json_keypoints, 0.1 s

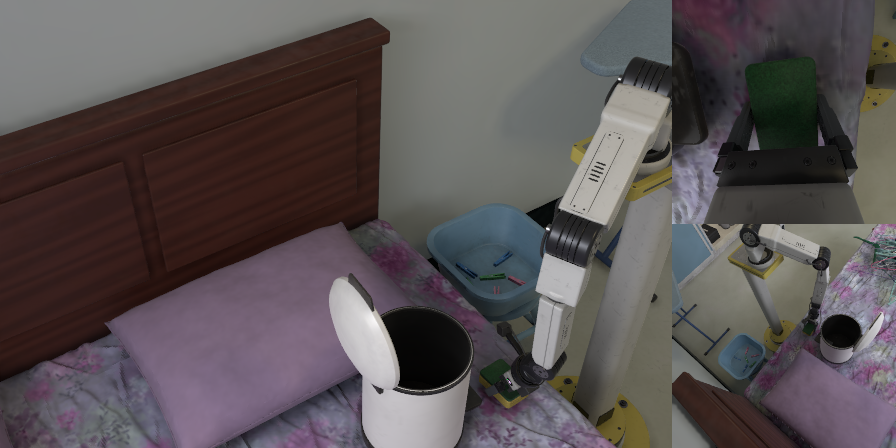R 354 19 521, 2 -48 -87, -100 -5 0, 68. Camera 1216 768 1961, -38 -64 -67, -85 53 -2
{"arm": {"points": [351.4, 77.6, 625.9, 397.8, 21.5, 520.9, 310.4, 17.4, 520.9]}}

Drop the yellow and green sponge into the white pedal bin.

{"arm": {"points": [351.2, 77.6, 626.8, 396.3, 21.4, 521.9, 311.9, 17.4, 521.8]}}
